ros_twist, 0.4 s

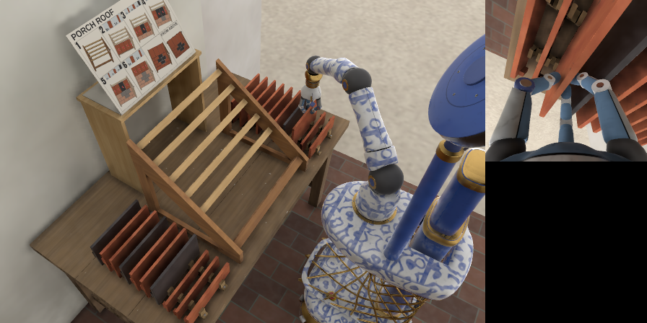R 506 -358 841, 0 0 -100, 100 -1 0, 14, tips 0 -18 147, 11 7 147, -11 7 147. Base. Camera -1 963 2173, 35 -53 -78, -84 -54 -1

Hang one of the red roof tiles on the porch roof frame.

twist: {linear: {x: 0.000, y: 0.000, z: 0.000}, angular: {x: 0.00, y: 0.00, z: 0.00}}
gripper: {position: 0.005}
thumb: {thumb_x: 0.000, thumb_y: 0.007, thumb_z: -0.003}
index: {index_x: -0.016, index_y: -0.009, index_z: -0.006}
middle: {middle_x: 0.005, middle_y: -0.002, middle_z: -0.005}
cmd_vel: {linear: {x: 0.000, y: 0.000}, angular: {z: 0.000}}
